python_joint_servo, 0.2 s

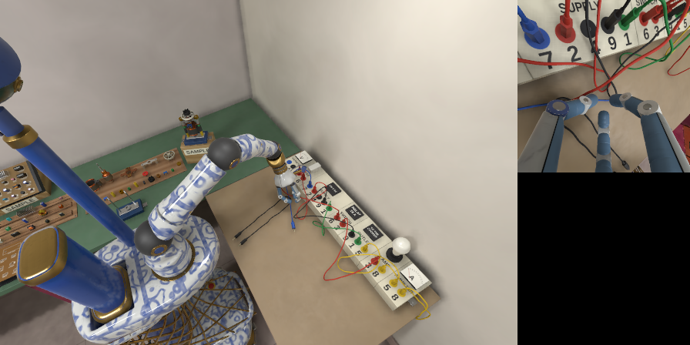R joints -4 54 20 86 -55 59 -170, 592 35 90, 10 -47 -87, -75 -61 25, 21, tips 0 -19 147, 16 9 146, -16 9 146. Torso joints 587. Base. Camera 235 -506 1052, 24 60 -76, 88 -47 -10
arm.servo_j([-0.063, 0.936, 0.348, 1.509, -0.959, 1.038, -2.960])
arm.gripper.move(0.021)
arm.move_thumb(0.000, -0.019, 0.147)
arm.move_index(0.016, 0.009, 0.146)
arm.move_middle(-0.016, 0.009, 0.146)
torso.move(0.587)
base.move(0.000, 0.000, 0.000)

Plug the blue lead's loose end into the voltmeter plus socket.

arm.servo_j([-0.066, 0.913, 0.338, 1.553, -0.929, 1.056, -2.882])
arm.gripper.move(0.028)
arm.move_thumb(0.000, -0.022, 0.146)
arm.move_index(0.019, 0.011, 0.146)
arm.move_middle(-0.019, 0.011, 0.146)
